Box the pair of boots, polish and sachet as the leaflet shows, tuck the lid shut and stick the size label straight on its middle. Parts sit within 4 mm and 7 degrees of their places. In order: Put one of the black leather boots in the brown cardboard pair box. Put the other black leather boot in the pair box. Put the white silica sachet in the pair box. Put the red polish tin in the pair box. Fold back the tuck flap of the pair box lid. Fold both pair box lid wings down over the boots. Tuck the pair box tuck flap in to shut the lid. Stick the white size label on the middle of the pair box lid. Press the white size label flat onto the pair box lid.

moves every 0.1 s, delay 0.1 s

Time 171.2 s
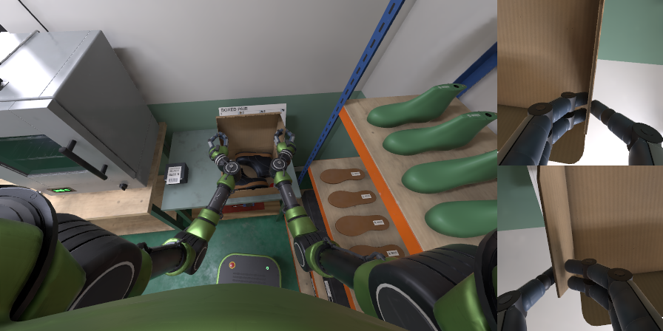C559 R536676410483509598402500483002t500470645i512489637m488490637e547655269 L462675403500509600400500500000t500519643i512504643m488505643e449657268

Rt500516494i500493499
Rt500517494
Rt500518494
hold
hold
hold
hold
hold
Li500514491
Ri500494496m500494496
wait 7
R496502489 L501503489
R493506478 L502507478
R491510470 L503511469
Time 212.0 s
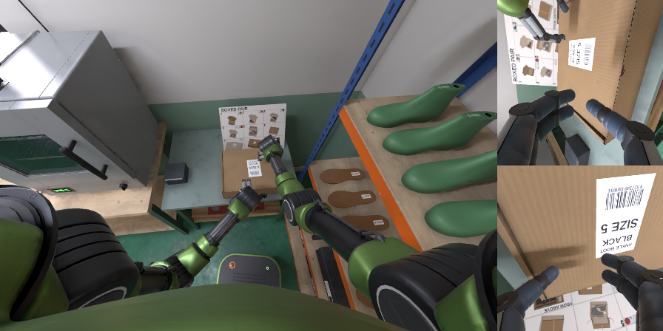C559 R523719399478593531402481488054t500464646i512535646m488535647e539640299 L494706349492557582506582443014t500516646i512485646m488485647e440658249

hold
hold
hold
hold
Rt500479500i500519500m500520500
Rt500484502i500516501m500517501
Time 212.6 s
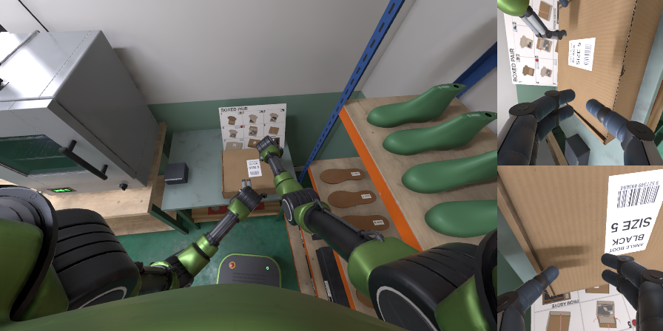C559 R525720399484593532401486490055t500463646i512535646m488535647e538639299 L494706349492557582506582443014t500516646i512485646m488485647e440658249

Rt500479500i500520499m500520499
Rt500476496i500521497m500521497
Rt500474494i500520496m500521496
Rt500478493i500520494m500520494
Rt500483494i500518494m500518493
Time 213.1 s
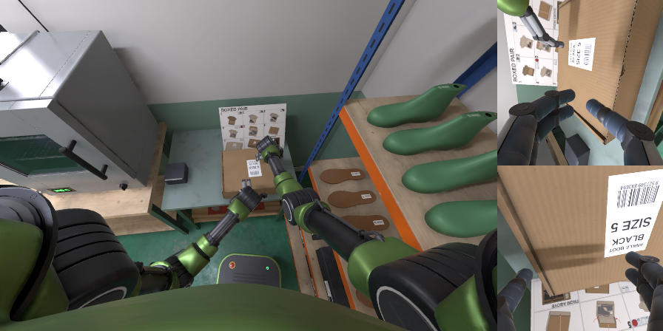C559 R525720399484593532402486490124t500426643i512567644m488568645e538639299 L494706349492557582506582443014t500516646i512485646m488485647e440658249

Rt500486494i500514495m500515494
Rt500489495i500510497m500511496
Rt500490494i500508497m500508497
Rt500490494i500507497m500507497
Rt500492494i500507497m500507497
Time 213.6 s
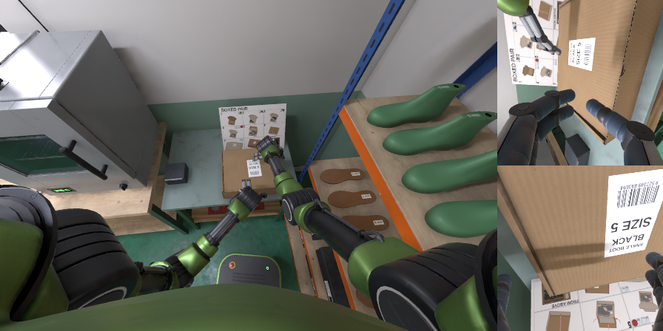C559 R525720399484593532402486490126t500407634i512586638m488587638e538639299 L494706349492557582506582443014t500516646i512485646m488485647e440658249

Rt500493494i500506497m500506497
Rt500494495i500506497m500506497
R501504498i500505498m500506497
R502512499i500505498m500506497
R502518499i500505497m500506496
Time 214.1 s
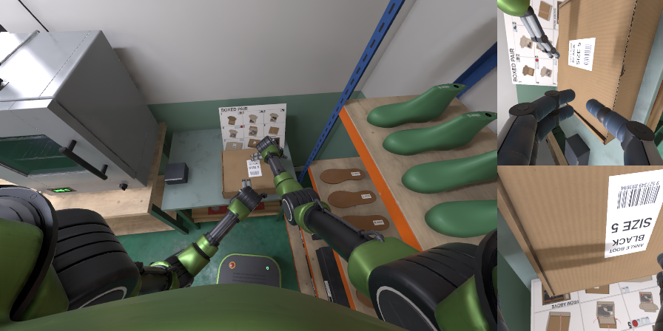C559 R525720399484593532401486490126t500396626i512596634m488598632e538639299 L494706349492557582506582443014t500516646i512485646m488485647e440658249

R502520500i500506495m500504496
R502519499i500506495
R502515498
R501510498m500504496
hold
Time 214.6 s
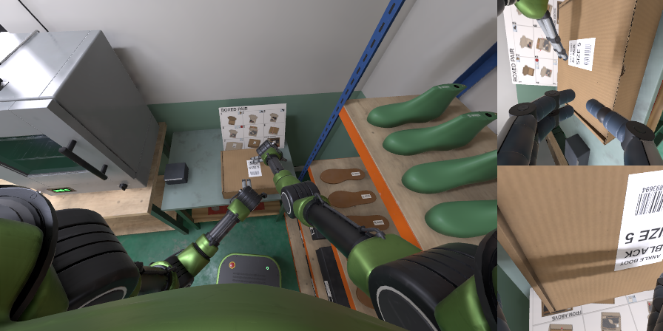C559 R526728399484593532402486490126t500396626i512603628m488600632e537636303 L494706349492557582506582443014t500516646i512485646m488485647e440658249

hold
hold
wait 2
R500500499
R501501499
R501502499
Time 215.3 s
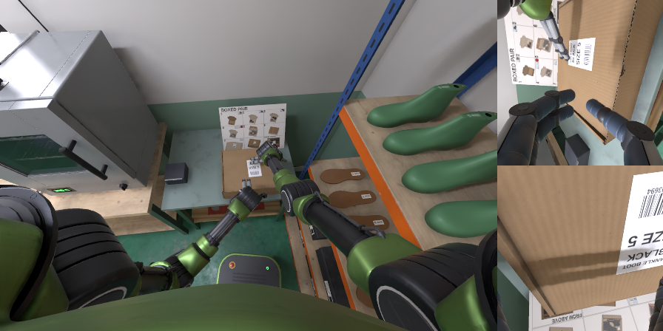C559 R526729399484593532402486490126t500396626i512603628m488602630e537634304 L494706349492557582506582443014t500516646i512485646m488485647e440658249

R501502498
R500502498
R500502498
hold
hold
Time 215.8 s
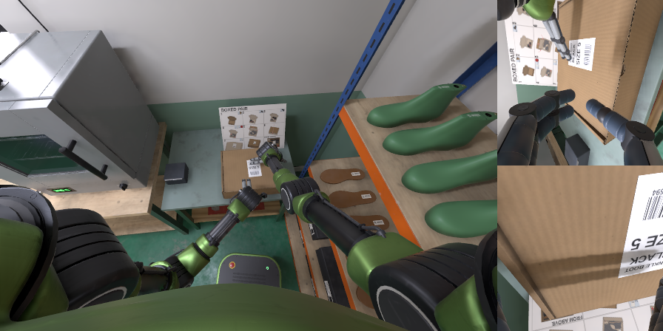C559 R526730399484593532402486490126t500396626i512603628m488602630e537633306 L494706349492557582506582443014t500516646i512485646m488485647e440658249

hold
hold
R503498500503501499500
R506498502505501499500
R509498502507501498500
R510497502507501498500
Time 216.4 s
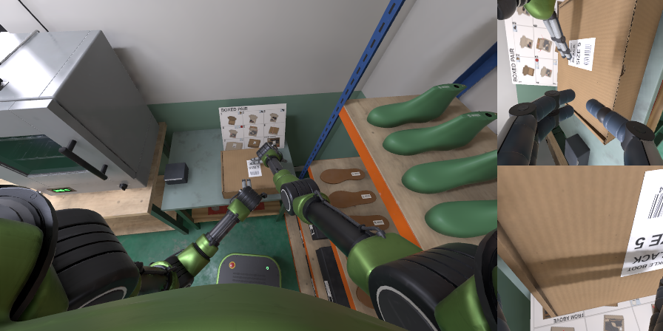C559 R527730400485592535401487490126t500396626i512603628m488602630e537634305 L494706349492557582506582443014t500516646i512485646m488485647e440658249

hold
R504498500
R502499499502500500500
hold
hold
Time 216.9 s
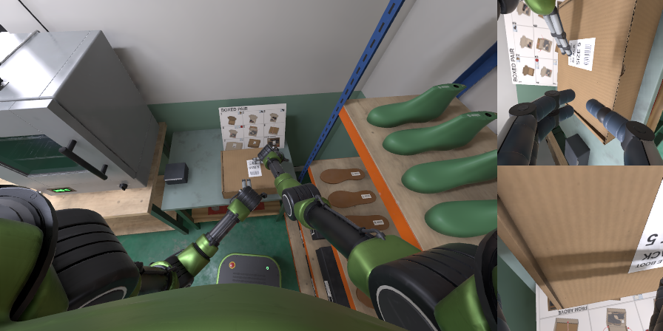C559 R529730400486590541401489490126t500396626i512603628m488602630e538637302 L494706349492557582506582443014t500516646i512485646m488485647e440658249

hold
hold
R500500499
hold
R500501499
R500502499
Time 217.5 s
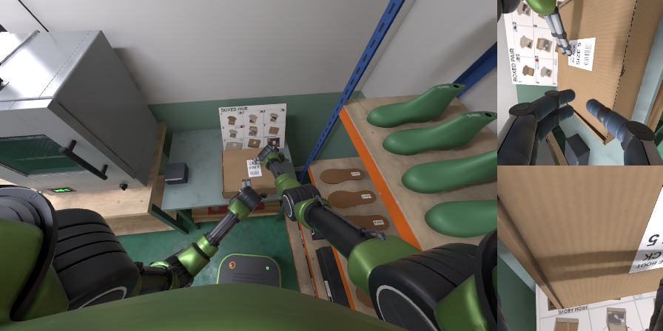C559 R529730400486590541401489490126t500396626i512603628m488602630e538637302 L494706349492557582506582443014t500516646i512485646m488485647e440658249

R500502499
R500502499
R500502498
hold
hold
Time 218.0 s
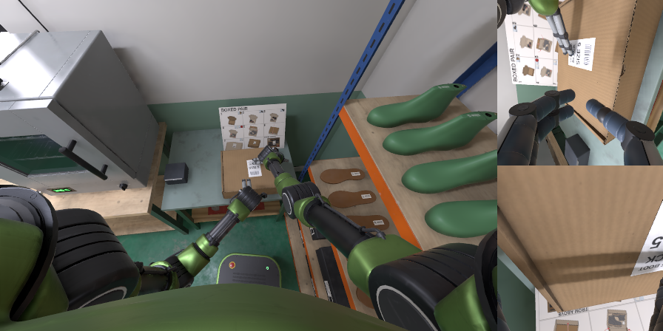C559 R529732401486590541401489490126t500396626i512603628m488602630e538636303 L494706349492557582506582443014t500516646i512485646m488485647e440658249

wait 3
R500500499
hold
R500501499
hold
hold
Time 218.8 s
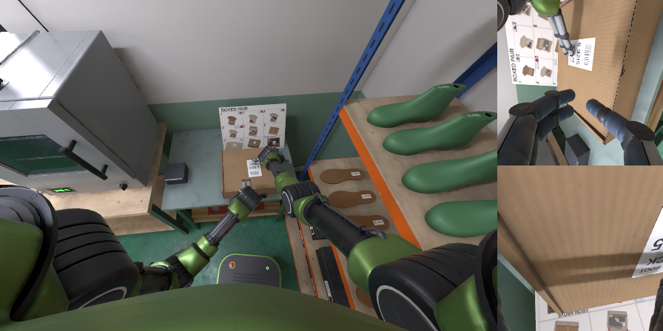C559 R529732401486590541401489490126t500396626i512603628m488602630e538635304 L494706349492557582506582443014t500516646i512485646m488485647e440658249

R501500498
hold
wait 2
R500500499i500500501
R500501499
hold
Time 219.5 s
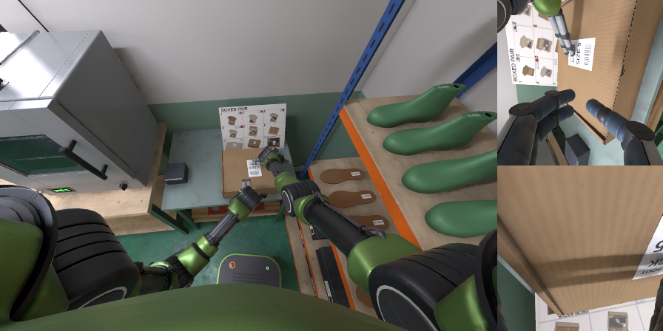C559 R529733400486590541401489490126t500396626i512604627m488602630e537635304 L494706349492557582506582443014t500516646i512485646m488485647e440658249

R500501499i500498502
R500500500i500497503
Ri500495504
R500499500
R500499500i500498502
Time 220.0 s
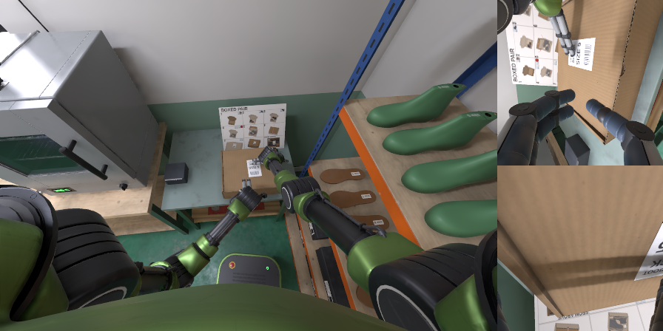C559 R529733401485590541401489490126t500396626i512605627m488602630e537633307 L494706349492557582506582443014t500516646i512485646m488485647e440658249

R500499500i500495503
Ri500494504
hold
Ri500494505
hold
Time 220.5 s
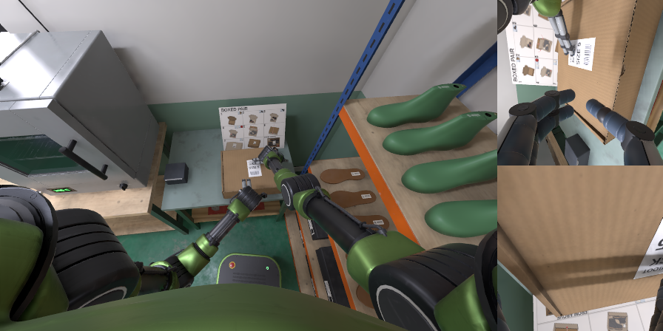C559 R529733402485590541401488489126t500396626i512603628m488602630e537631308 L494706349492557582506582443014t500516646i512485646m488485647e440658249

Ri500494506
R501498498
R501494498
R501491495i500494506
R501489489
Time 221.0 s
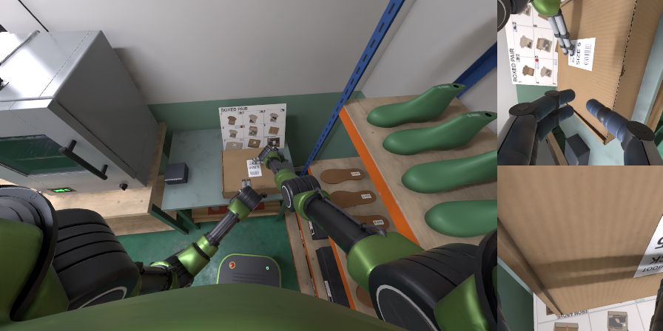C559 R529732402485590541401488489126t500396626i512602630m488602630e537632307 L494706349492557582506582443014t500516646i512485646m488485647e440658249

R502489479i500499501
R503491469i500503497
R504494461i500506495
R504497458i500505495
R504499458i500505495
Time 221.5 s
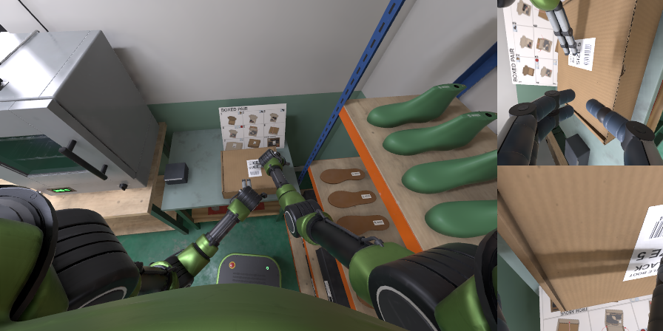C559 R530729392486590541401489490126t500396626i512600632m488602629e540645291 L494706349492557582506582443014t500516646i512485646m488485647e440658249

R504501461
R503504468i500505496m500502498
R502507476
R501508485i500503497
R501507492
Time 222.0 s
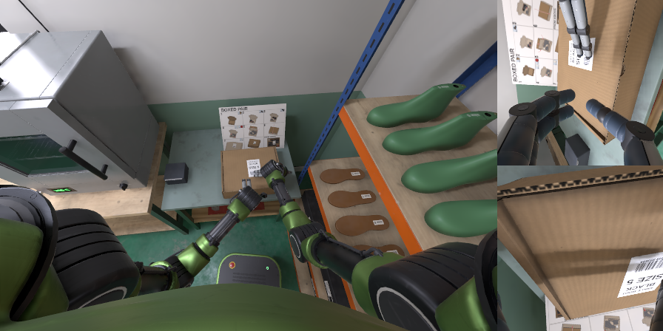C559 R531731379486590541401489490126t500396626i512604628m488602630e544653275 L494706349492557582506582443014t500516646i512485646m488485647e440658249

R500505497
R500504499
R500503499
hold
hold
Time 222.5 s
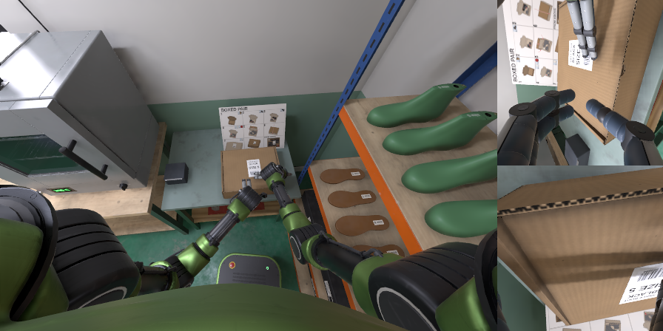C559 R531733378486590541401489490126t500396626i512604628m488602630e544653274 L494706349492557582506582443014t500516646i512485646m488485647e440658249

hold
R500500499
R500501500
R500502500
R500502500
hold
Ri500498501
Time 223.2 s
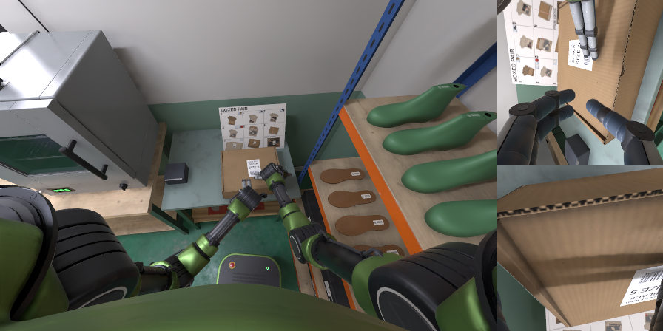C559 R531734378486590541401489490126t500396626i512604627m488602630e544653275 L494706349492557582506582443014t500516646i512485646m488485647e440658249

Ri500497502
Ri500496503
Ri500496504
Ri500495505
R500500500i500494506
R500500501
R500500502
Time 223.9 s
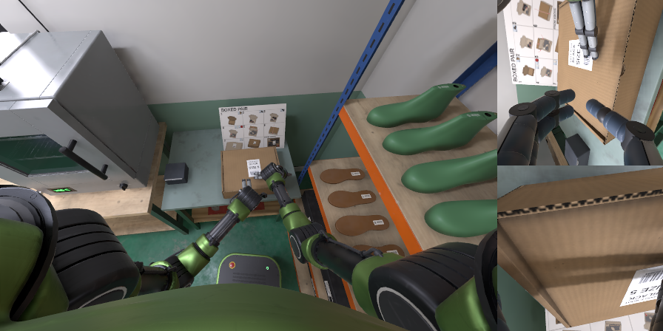C559 R531734378485590541401489490126t500396626i512603628m488602629e544653275 L494706349492557582506582443014t500516646i512485646m488485647e440658249

R500500503
R500500504
Ri500496503
R500501502i500499500
Ri500501498
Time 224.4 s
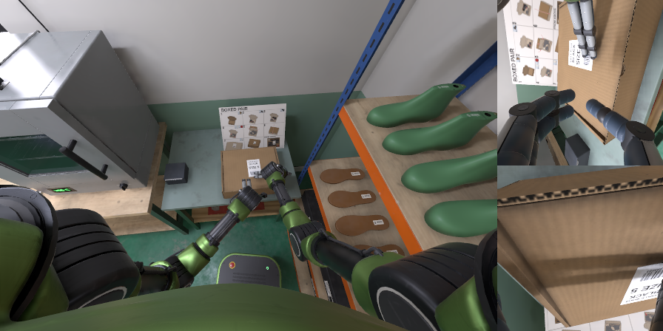C559 R531734379485590541401488489126t500396626i512603629m488602629e544652276 L494706349492557582506582443014t500516646i512485646m488485647e440658249

Ri500499500
R499499500i500499500
Ri500500501
R500500500i500499502
Ri500496505
R500500501i500495504
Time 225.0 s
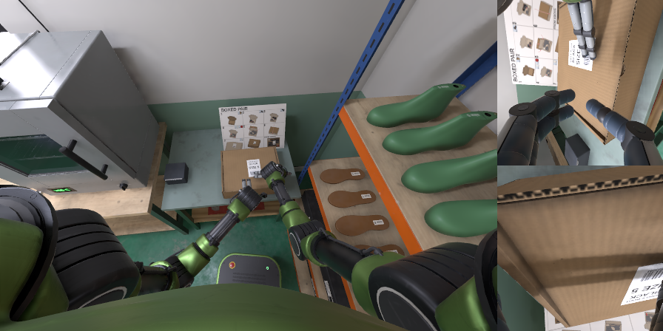C559 R531734380485590541401489490126t500396626i512605627m488602629e544652277 L494706349492557582506582443014t500516646i512485646m488485647e440658249

R499500502i500494505
R500500503i500494505
R500500503
R500500502i500493506
R500500501500501499500
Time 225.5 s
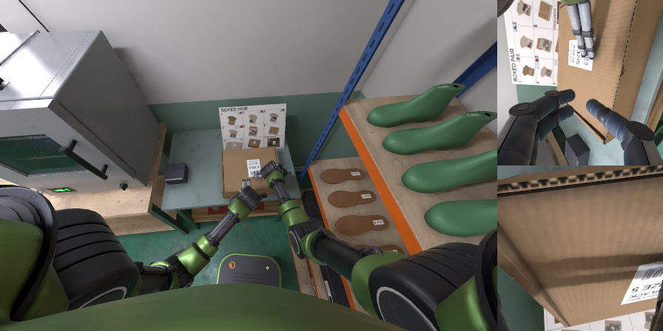C559 R531734381485590541401489489126t500396626i512604628m488602629e544652278 L494706349492557582506582443014t500516646i512485646m488485647e440658249

hold
Ri500493506
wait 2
R500501501
R500501503
R500502505i500494505
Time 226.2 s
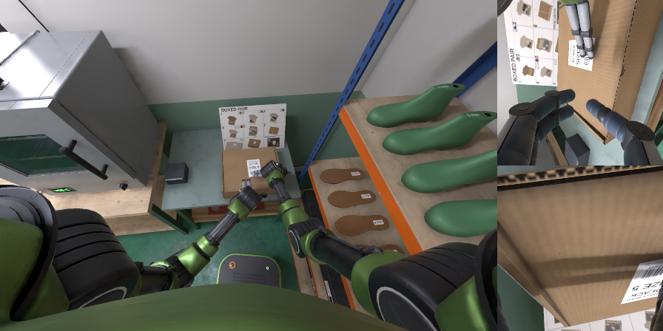C559 R531734381485590541401488489126t500396626i512603628m488603629e543651279 L494706349492557582506582443014t500516646i512485646m488485647e440658249

R500502507i500495505
R499502510
R499501512
R498500514i500492507
R499500514i500495504
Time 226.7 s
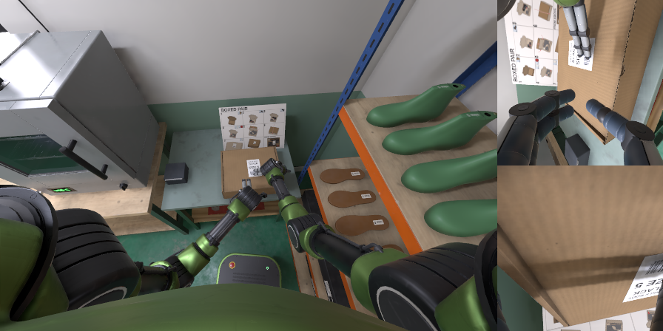C559 R531734385485590541401488489126t500396626i512605627m488603629e542650283 L494706349492557582506582443014t500516646i512485646m488485647e440658249

R499500514i500499501
R499500514i500499500
R499499515i500498502
R499498515i500497502
R499499514i500493505
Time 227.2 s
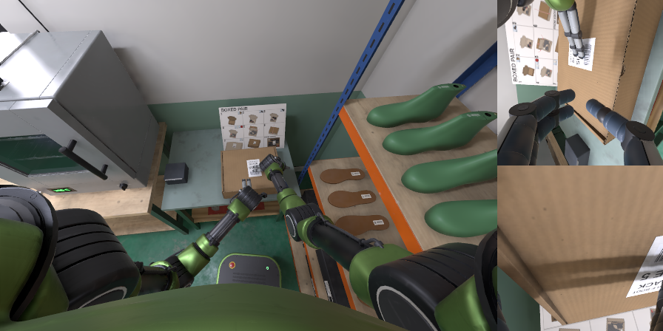C559 R530734390485590541401488490126t500396626i512606625m488603629e541646290 L494706349492557582506582443014t500516646i512485646m488485647e440658249

R498499514i500491508
R499499514i500490508
R499500514i500491508
R499500515i500493507
R499500514
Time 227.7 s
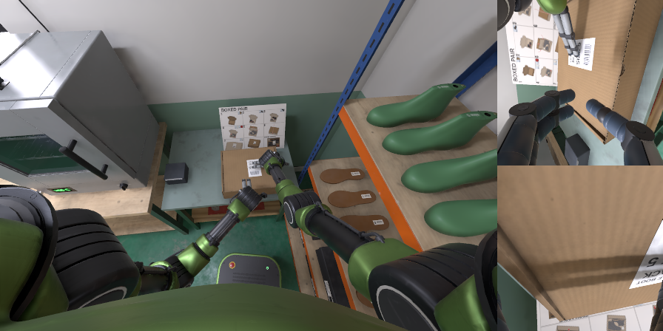C558 R529734397485590541401488489126t500396626i512604627m488603629e539640299 L494706349492557582506582443014t500516646i512485646m488485647e440658249

R499499509
Ri500491508
Ri500494505
R501500498i500498501
R501500498i500501499
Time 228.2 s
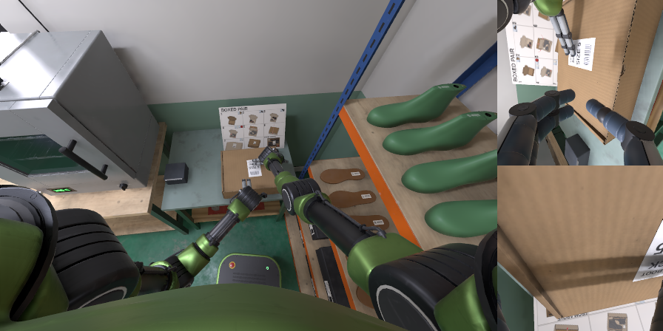C559 R529733401484590541401488489126t500396626i512604628m488603629e538634305 L494706349492557582506582443014t500516646i512485646m488485647e440658249

Ri500498501
Ri500496503
R500499497i500494505
R501501495i500492507
R502502493i500491508
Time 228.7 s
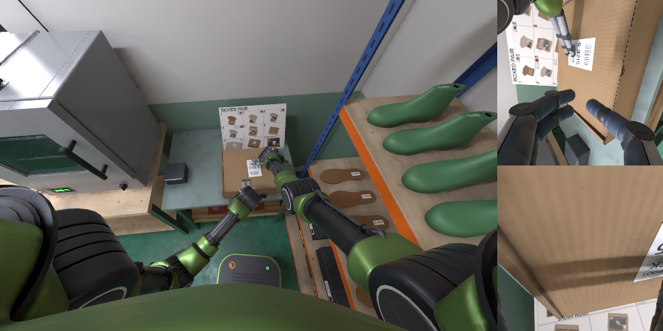C559 R529734401485590541401488490126t500396626i512605627m488603629e537634306 L494706349492557582506582443014t500516646i512485646m488485647e440658249

R503503492
R503503489i500492507
R503503486
R503503484i500493507
R502503483
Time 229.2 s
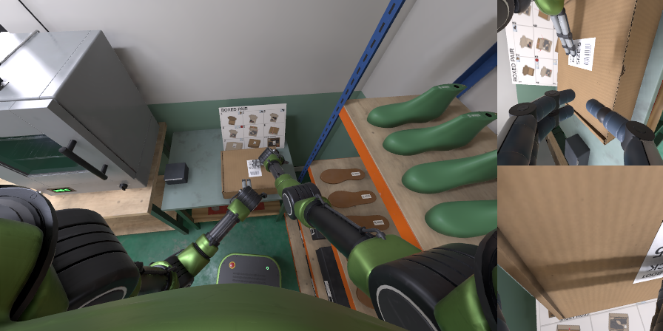C559 R529734399485590541401488491126t500396626i512604627m488603629e538637302 L494706349492557582506582443014t500516646i512485646m488485647e440658249

R502503485
Ri500491507
Ri500491508
Ri500493506
Ri500493506
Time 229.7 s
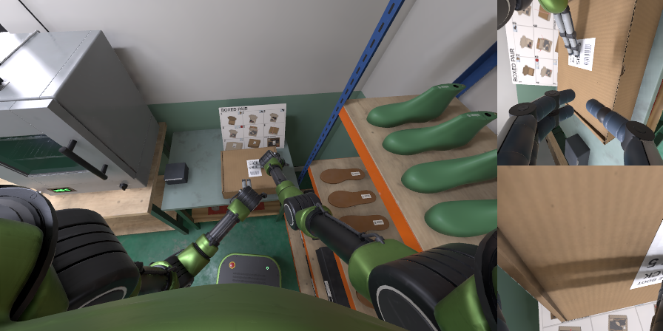C559 R530734395485590541401487491126t500396626i512604628m488603629e540642296 L494706349492557582506582443014t500516646i512485646m488485647e440658249

Ri500497502
R501503494i500498501
R502503491i500497502
R502502487i500494505
R502502483i500493506
R502502481i500492507
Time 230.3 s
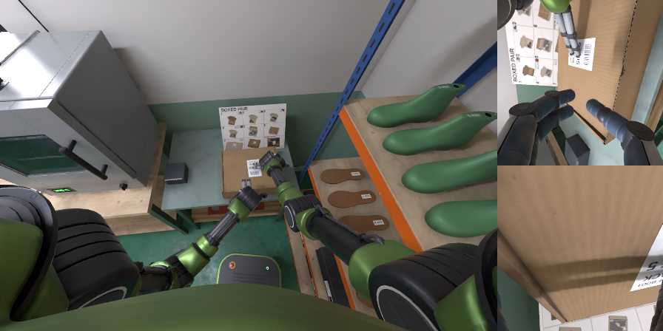C559 R530734394485590541401487491126t500396626i512605627m488603629e540643294 L494706349492557582506582443014t500516646i512485646m488485647e440658249

R502503481
R503503481i500494506
R503503482i500494506
R502503482
Ri500491508
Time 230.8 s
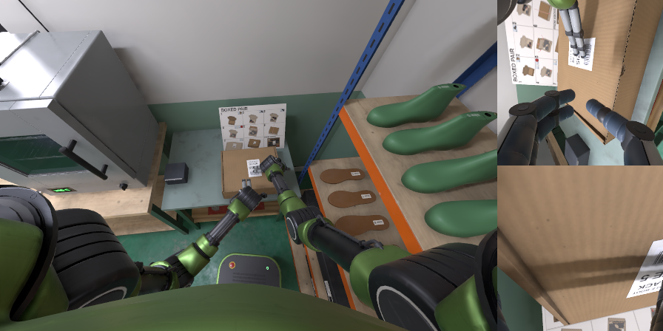C559 R531734388485590541401487491126t500396626i512605627m488603629e542648286 L494706349492557582506582443014t500516646i512485646m488485647e440658249

R501502491i500490508
R501503494i500494505
Ri500497502
Ri500495503
Ri500494505
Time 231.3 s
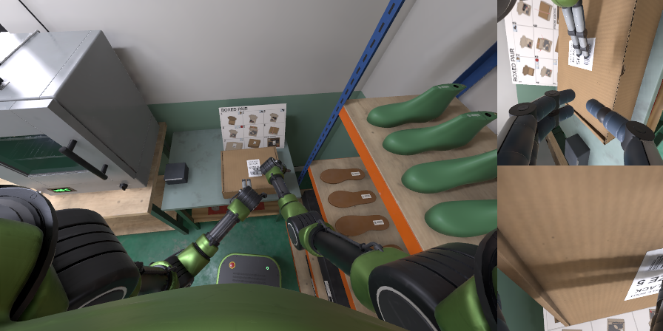C559 R531734385485590541401487491126t500396626i512604627m488603629e542649283 L494706349492557582506582443014t500516646i512485646m488485647e440658249

R501499496t500530518i500464520m500466517 Lt500508500i500491500m500491500
R501493497t500534519 Lt500515500i500484500m500484500
R502486497 Lt500514500
R505483497t500514505i500472514m500483506
R509476497t500510503i500477510m500490504
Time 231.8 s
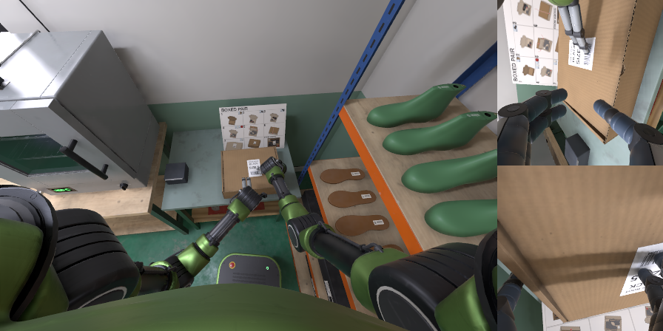C558 R531732385484590541401487490126t500426644i512589637m488576644e543650282 L494706349492557582506582443038t500528646i512473647m488473647e440658250

R512467496t500509503i500482507m500493503
R515459494t500499500i500493502m500499500
R516454493t500497499i500499500
R517453492i500502499
R517453493
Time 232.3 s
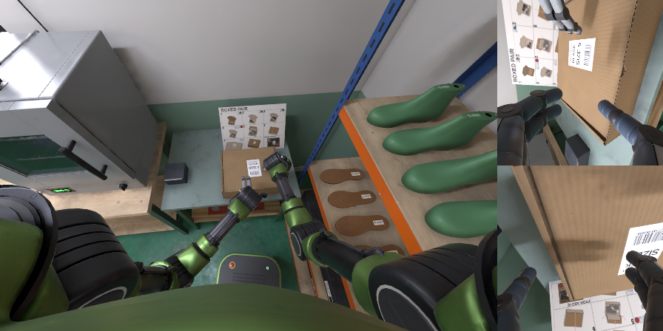C559 R535719383486590541401489490117t500433646i512566647m488567647e545652275 L494706349492557582506582443045t500532646i512469646m488469647e440658249

R514461495
R509476496
R504489498
hold
hold
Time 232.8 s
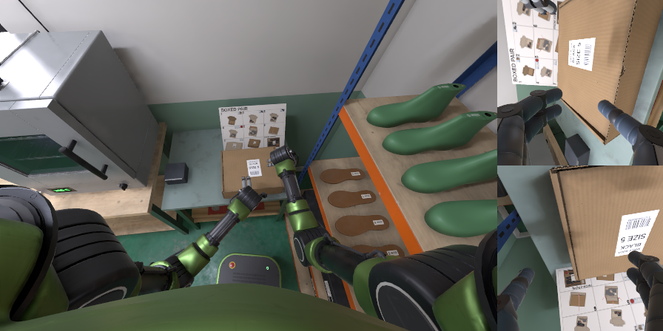C559 R540705382486590541401489490119t500431646i512568646m488568647e547654272 L494706349492557582506582443045t500532646i512469646m488469647e440658249

hold
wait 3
R499500500 L500500499
hold
hold
R500499499
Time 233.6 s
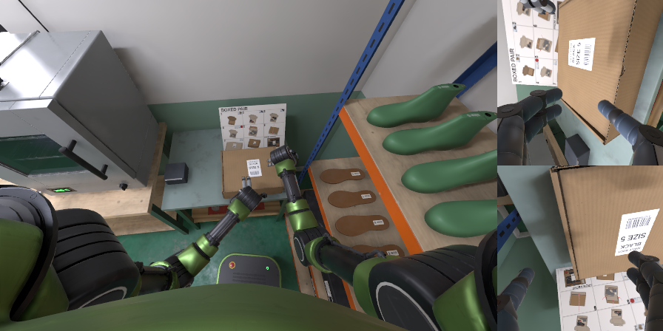C559 R540705382486590541401489490119t500431646i512568646m488568647e547654272 L494706349492557582506582443045t500532646i512469646m488469647e440658249

hold
hold
hold
hold
hold
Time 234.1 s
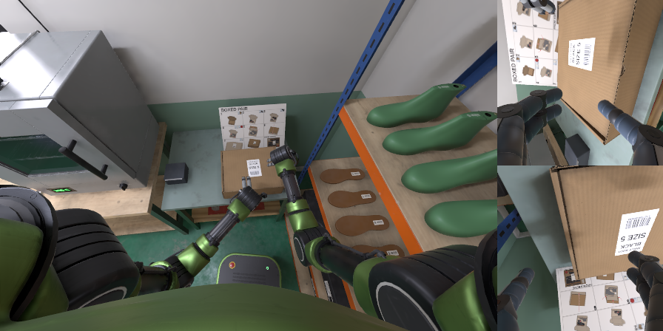C559 R540705382486590541401489490119t500431646i512568646m488568647e547654272 L494706349492557582506582443045t500532646i512469646m488469647e440658249

hold
hold
hold
hold
hold
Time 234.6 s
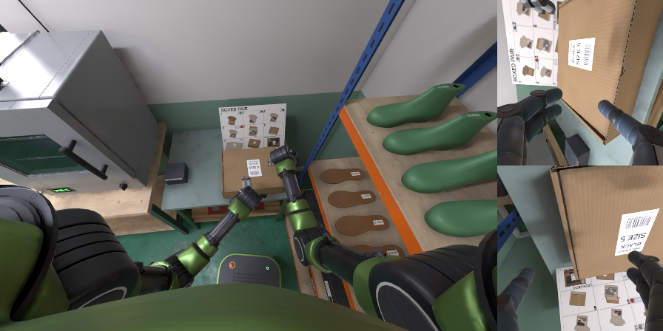C559 R540705382486590541401489490119t500431646i512568646m488568647e547654272 L494706349492557582506582443045t500532646i512469646m488469647e440658249

done
